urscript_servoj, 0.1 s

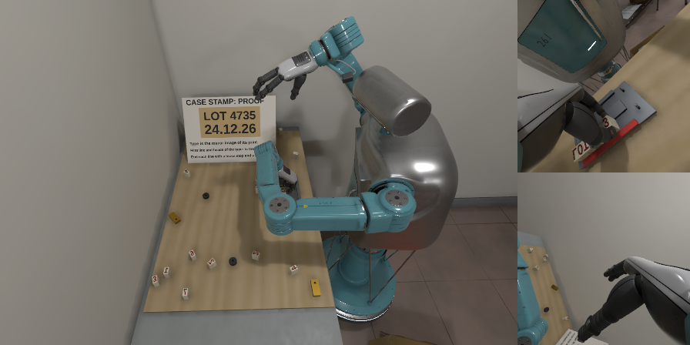R joints 149 3 -70 80 -99 93 -139, 444 66 523, 44 -12 -89, 76 58 30, 96, tips 15 -12 123, 21 106 124, 4 106 125. L joints 95 14 -90 91 111 -87 -91, 410 15 60, 17 2 -99, 96 23 17, 10, tips 15 -29 124, 16 -64 125, 7 -44 67. Torso joints 217. Base. Camera 356 746 925, 14 -68 -72, -98 -19 -1
servoj([2.6033, 0.0581, -1.2207, 1.4036, -1.7287, 1.6306, -2.4298]) # right
rq_move(0) # right
set_thumb([0.015, -0.012, 0.123]) # right
set_index([0.021, 0.106, 0.124]) # right
set_middle([0.004, 0.106, 0.125]) # right
servoj([1.6661, 0.2448, -1.5692, 1.5960, 1.9347, -1.5259, -1.5832]) # left
rq_move(229) # left
set_thumb([0.015, -0.029, 0.124]) # left
set_index([0.016, -0.064, 0.125]) # left
set_middle([0.007, -0.044, 0.067]) # left
set_torso([0.217])
set_base([0.000, 0.000, 0.0000])

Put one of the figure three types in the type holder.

servoj([1.6603, 0.2427, -1.5719, 1.5981, 1.9277, -1.5209, -1.5808]) # left
rq_move(255) # left
set_thumb([0.016, -0.035, 0.123]) # left
set_index([0.016, -0.059, 0.124]) # left
